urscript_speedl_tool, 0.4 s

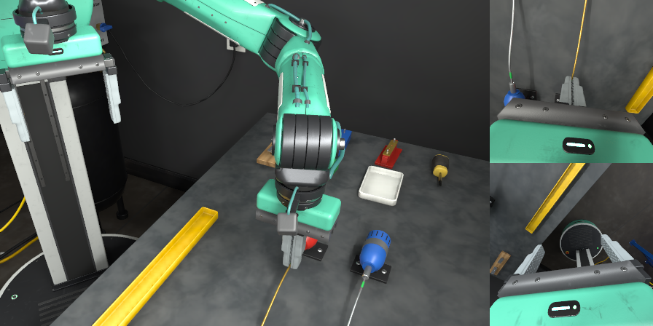R -240 286 544, 0 100 0, -89 0 -45, 110. L 75 497 495, -2 100 0, -90 -2 44, 2. Camera 1403, 0 55 84, 100 0 0

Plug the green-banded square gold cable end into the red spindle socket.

speedl(in_tool([0.000, 0.000, 0.000, 0.00, 0.00, 0.00]), a=5) # right
rq_move(0) # right
speedl(in_tool([-0.010, 0.001, 0.000, 0.00, 0.00, 0.00]), a=5) # left
rq_move(255) # left
